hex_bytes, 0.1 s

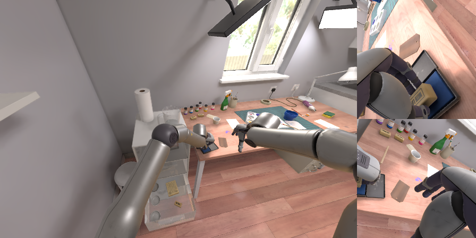R 338 503 478, 0 100 0, 17 0 99, 106, tips 16 -12 136, 28 115 137, 5 116 138, -18 116 134. L 195 679 609, -19 94 29, -93 -7 -37, 28, tips 17 -29 137, 24 -73 138, 6 -73 138, -13 -66 133. Camera 1460, 0 59 81, 100 0 0

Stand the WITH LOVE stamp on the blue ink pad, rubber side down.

8008008008008008000008008008008008008008008008008008008007F48037E0800800800B797FE80E8018017E98028007E98028007E9801
